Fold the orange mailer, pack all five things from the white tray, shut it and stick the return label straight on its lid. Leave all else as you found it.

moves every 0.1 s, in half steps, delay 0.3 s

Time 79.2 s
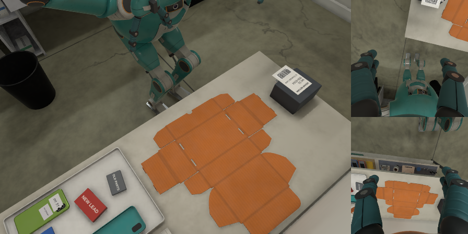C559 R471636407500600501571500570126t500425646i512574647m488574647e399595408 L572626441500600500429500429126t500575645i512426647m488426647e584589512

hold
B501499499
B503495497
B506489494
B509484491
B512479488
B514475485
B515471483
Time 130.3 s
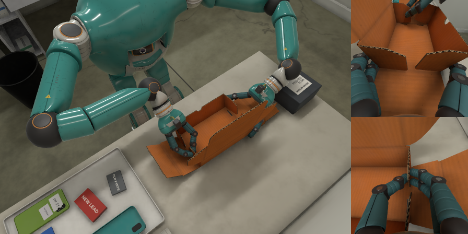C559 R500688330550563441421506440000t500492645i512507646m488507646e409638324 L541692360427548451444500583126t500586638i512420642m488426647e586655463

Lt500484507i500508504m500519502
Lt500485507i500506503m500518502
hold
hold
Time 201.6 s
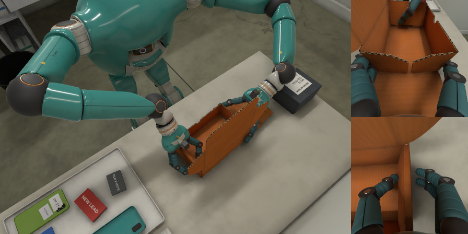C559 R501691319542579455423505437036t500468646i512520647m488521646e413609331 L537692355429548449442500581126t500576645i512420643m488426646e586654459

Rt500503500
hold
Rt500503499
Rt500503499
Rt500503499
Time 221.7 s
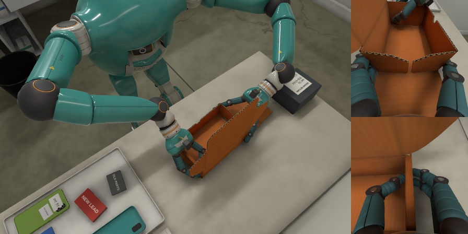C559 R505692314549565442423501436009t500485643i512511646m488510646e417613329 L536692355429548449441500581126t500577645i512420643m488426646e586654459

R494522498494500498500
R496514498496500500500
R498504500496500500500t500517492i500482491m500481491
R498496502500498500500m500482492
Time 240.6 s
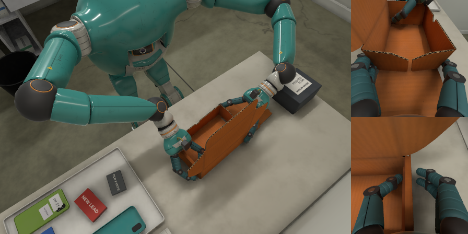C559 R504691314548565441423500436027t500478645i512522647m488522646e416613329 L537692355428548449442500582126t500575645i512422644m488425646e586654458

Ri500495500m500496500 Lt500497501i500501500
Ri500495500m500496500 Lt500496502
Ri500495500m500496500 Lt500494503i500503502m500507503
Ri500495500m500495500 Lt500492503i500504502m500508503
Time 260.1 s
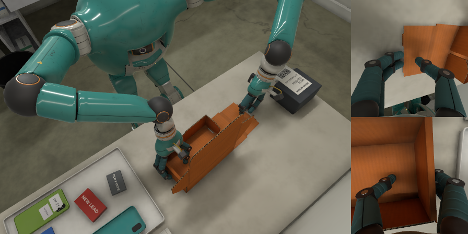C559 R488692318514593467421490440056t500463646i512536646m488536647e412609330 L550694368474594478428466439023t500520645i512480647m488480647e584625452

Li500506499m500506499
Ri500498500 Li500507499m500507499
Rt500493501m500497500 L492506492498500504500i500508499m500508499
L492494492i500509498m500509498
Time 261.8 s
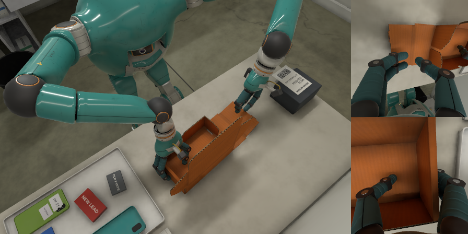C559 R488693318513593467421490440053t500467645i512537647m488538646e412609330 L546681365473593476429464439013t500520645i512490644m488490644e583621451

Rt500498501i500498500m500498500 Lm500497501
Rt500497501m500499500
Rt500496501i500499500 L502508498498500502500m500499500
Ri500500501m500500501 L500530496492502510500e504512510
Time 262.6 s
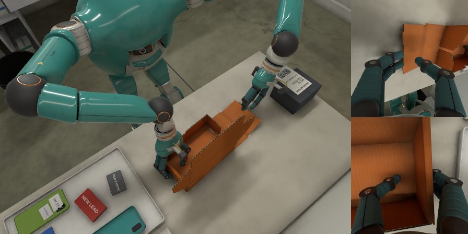C559 R488693318513593466421489440041t500473644i512532646m488532646e412609330 L552688370467590471432455442022t500520645i512481647m488481647e585625460

Rm500497499 L469442475500500498500
L467430475496500496500
L457426467490500496500i500502499m500502500
L447430459486500496500
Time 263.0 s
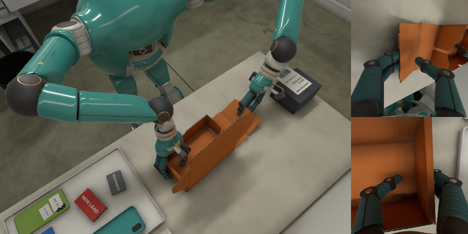C559 R488693318513593466421489440042t500474644i512533647m488533647e412609330 L547688365461586466435448445024t500520645i512479647m488479647e585626458

L441438454484502496500
L435452448480502499500i500502499e485478460
L445462457480502499500
L500478504488500502500m500502499
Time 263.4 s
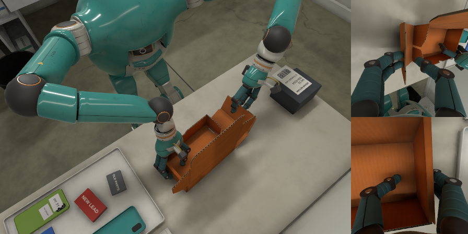C559 R488693318513593466421489440042t500474644i512532647m488532647e412609330 L538673359464584461433447448023t500520645i512479647m488480647e583620452

L557494549496500510500i500500501
L586510568496502514500
L586522568496502514500
L584530564496502514500m500500501
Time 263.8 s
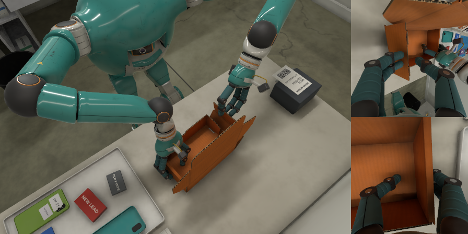C559 R488693318513593467421490440042t500474644i512532647m488532647e412609330 L529664352464580451432442455023t500520645i512481646m488480647e582617449

L575530556494502514500m500499500
L545520533
L514508512
hold
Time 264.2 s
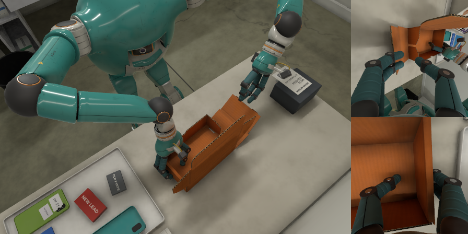C559 R488693318513593466421489440042t500474644i512532647m488532647e412609330 L549669368454573449439433458022t500520645i512481647m488481647e585624474

hold
hold
L502506500500500502500
R500512500 L506536500496502506500e502508502
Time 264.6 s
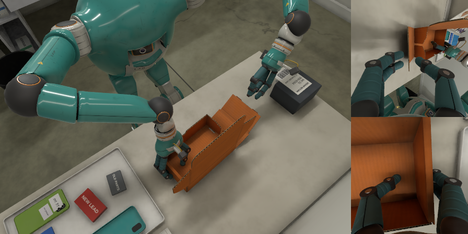C559 R488693318513593466421489440042t500474644i512532647m488532646e412609330 L553670371453571448441431459023t500520645i512481647m488480646e585624476

R500516500 L508566502494502510500e504520502
L502574496490502514500e504526496
Re508504500 L492566486486504516500e504534490
L475538473482504514500
L461514463480502513500
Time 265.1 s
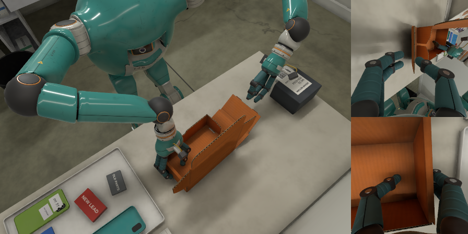C559 R488693318514593466421490440041t500474644i512532647m488532646e412610330 L554680371448567447444426462023t500520645i512481647m488480646e586628476

L453500457478502511500
L453492457478502507500
L453486459478502503500
L453480461476502499500t500501500
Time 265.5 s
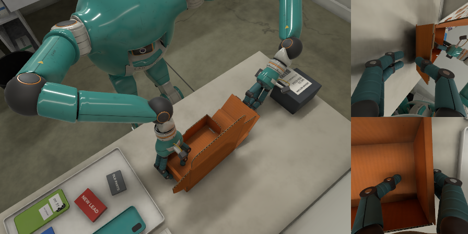C559 R488693318514593466421490440041t500474644i512532647m488533646e413609330 L548686366441555441451417472023t500520645i512481647m488480646e587633472

L453480461478502495500
L453484463480502493500
L455488463486502494500t500502501
L461494467494500496500
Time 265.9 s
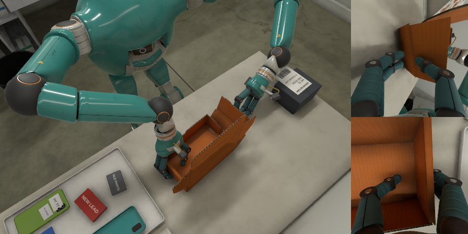C559 R488693318514593466421490440041t500474644i512532647m488533646e413609330 L538683357438543434453413488022t500520645i512481647m488480646e587639467

L473506477506496490500
L486518488516492482500t500502501
L490516494519490477500
L490514496521490477500i500499500
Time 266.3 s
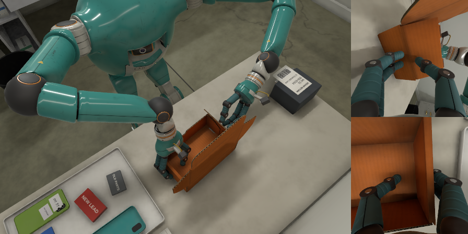C559 R488693318514593466421490440041t500474644i512532647m488533646e413609330 L529680350439538430449414498022t500520645i512481647m488480646e587640460

L490512496521490477500
L490514494521488477500e434370436
L492512496521488477500t500499500e414374430
L494512496519490479500e406386434
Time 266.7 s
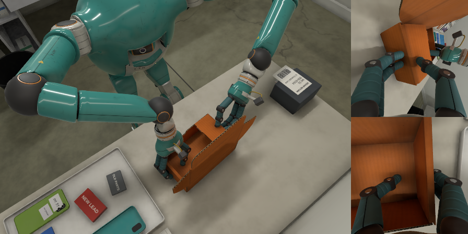C559 R488693318514593466421490440041t500474644i512533647m488533646e413609330 L526682348453556432436425483025t500522646i512480647m488480646e580613448

L498512496517492480500e408410440
L498512498518492482500m500501501e423436454
L498514498519490479500t500498500e437460462
L500516496521486475500e457480469
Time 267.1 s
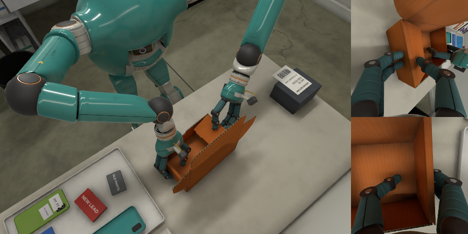C559 R488693318514593466421490440041t500474644i512533647m488533646e413609330 L525683348465569437428437470025t500522646i512479647m488480646e567595438

L500516496523486473500i500501499m500501500e473496471
L498516496523486473500t500497500i500501500e479506469
L498518498523486473500e479512463
L498522498525484471500t500497499e479518457
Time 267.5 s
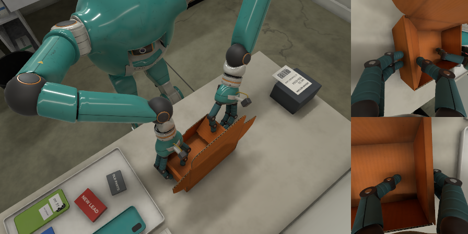C559 R488693318514593466421490440042t500474644i512532647m488533646e413609330 L524685348481581445422453458025t500522646i512480647m488480647e554585430

L498524498525484471500e477526451
L498526500525486471500t500497499e477532449
L500520500519490479500t500497499e481526460
L502510500510494490500e492512482
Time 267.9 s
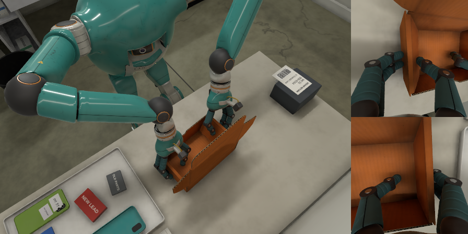C559 R488693318514593466421490440042t500474644i512532647m488533646e413609330 L524689348506592461420481443024t500521646i512480647m488480647e548589420

hold
hold
Li500499500m500499500
L506504502500500498500t500503500i500495500m500495500
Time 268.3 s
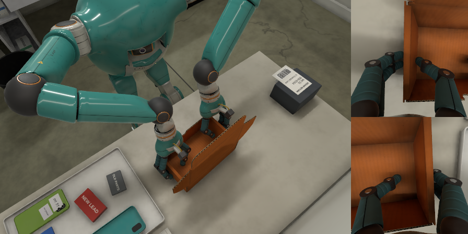C559 R488693318514593467421490440042t500474644i512532647m488533646e413609330 L523691348519594471422496437022t500520645i512481647m488481647e546592415

L508502502498500498500t500504500e510506504
L508500502496498498500t500504500e516510504
L510500498496498496500t500503500e514510502
L514502490490500488500e506508498
L520504481482500482500e506514494
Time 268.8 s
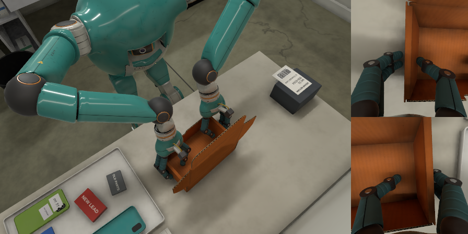C559 R488693318514593466421490440042t500474644i512532647m488533646e413609330 L524691348520593470422497437029t500523645i512478647m488477647e546592415

L521504477475500481500t500499499e506520490
L523504475475500479500t500498499e510526488
L521504475475500479500t500497499e510532486
L521504475475500479500e510536484
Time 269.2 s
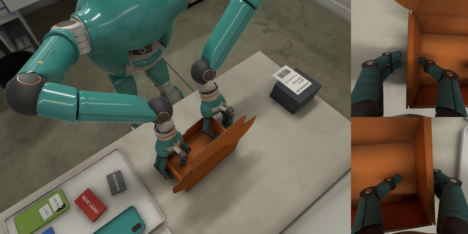C559 R488693318514593466421490440042t500474644i512532647m488533646e413609330 L526691346527589462422497437035t500528646i512476647m488476647e548595415

L521506475475500481500t500496500
L521506477477498481500
L514504488486498488500t500496500
L506502494494500496500
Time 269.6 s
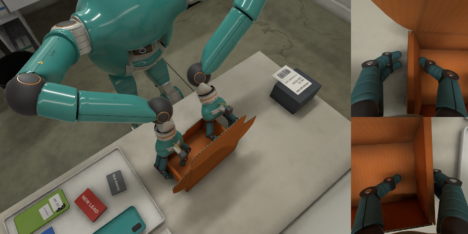C559 R488693318514593466421490440042t500474644i512532647m488533646e412609330 L531691341540575447422498438035t500528645i512476647m488476647e551601412

hold
Lt500497500
Lt500498500i500505500m500505500
Lt500499500m500506500
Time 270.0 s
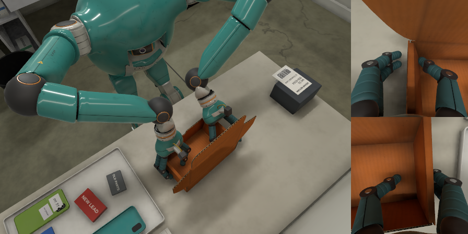C559 R488693318514593466421490440042t500474644i512532647m488533646e413609330 L534691338546565439422497438033t500526646i512476647m488476647e550604410

Lt500500499i500505500m500506500
L504502500502500498500i500506500m500506500
Li500505500m500506500
L502502498502498500500t500500501i500505500m500506500
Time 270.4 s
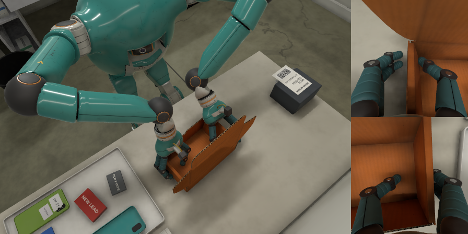C559 R488693318514593466421490440041t500474644i512532647m488533646e413609330 L534691338546564439422497438029t500526646i512480647m488480647e550604410

Lt500501500i500506499m500506499
Li500506500m500506499
Li500505500m500506500
Li500505500m500505500
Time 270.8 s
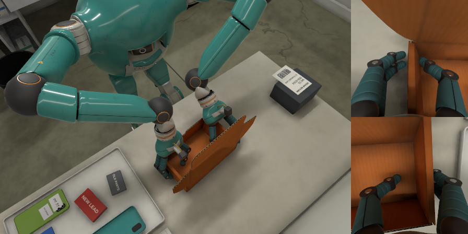C559 R488693318514593466421490440041t500474644i512532647m488533646e413609330 L534691338547565440422498437025t500528646i512485647m488486647e550604410

Li500505500m500499500
Lt500490498i500506497m500506497
Lt500480494i500512494m500513493
Lt500473490i500518490m500520490
hold
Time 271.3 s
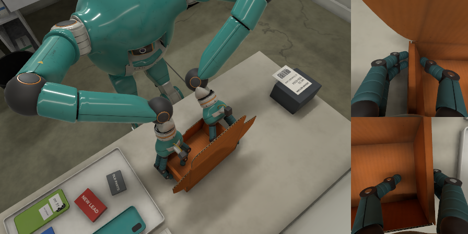C559 R488693318514593466421490440041t500474644i512532647m488533646e413609330 L534691338547565440422498437022t500530645i512490647m488490647e550604410

Li500519491m500520491
hold
Lt500479492i500519491
L498502498m500518491
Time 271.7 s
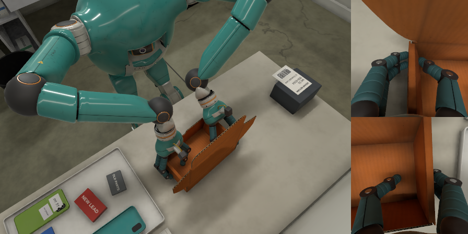C559 R488693318514593466421490440041t500474644i512532647m488533646e413609330 L534692338547565440422498437016t500525645i512492646m488492646e550604409

hold
Lt500485494i500518491m500519491
hold
L494500496500502500500
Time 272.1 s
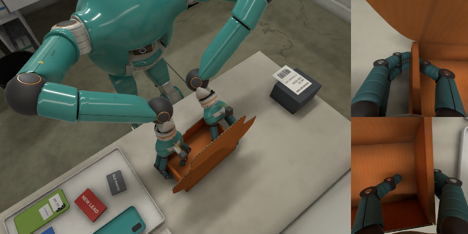C559 R488693318514593466421490440041t500475644i512533647m488533646e412609330 L535692338548565440422499437004t500517642i512496645m488496645e550604410

L494500496
L496500496
hold
L496500498
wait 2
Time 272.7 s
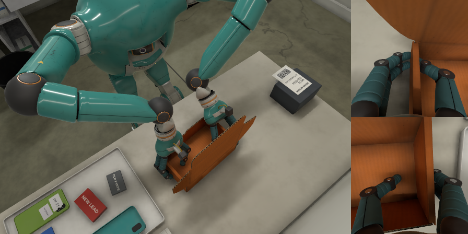C559 R488693318514593466421490440041t500474644i512533647m488533646e412609330 L535692338548565440422499437004t500518643i512497645m488497645e550604410

hold
L496508496498500498500t500486494i500514493m500515492
L496514496498498496500t500491497i500511495m500511494
L496520496498498496500t500494499i500508497m500509496
L496526494t500497499i500506497m500507497
L498532494500500498500i500505498m500506498
